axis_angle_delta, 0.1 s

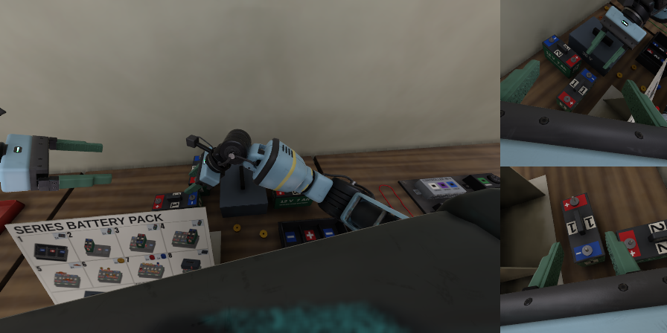R 465 96 185, 13 71 -69, 98 -18 0, 56. L 446 259 336, 36 -74 -57, -90 -43 -1, 110. Base. Camera 124 -17 613, 64 -14 -75, -22 -98 0

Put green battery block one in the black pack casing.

right position: 0.8 4.9 -1.6; rotation: -0.30 -0.07 0.95 3.7
left position: 0.0 0.0 0.0; rotation: -0.93 -0.34 -0.17 0.1
base: 0.0 0.0 0.0
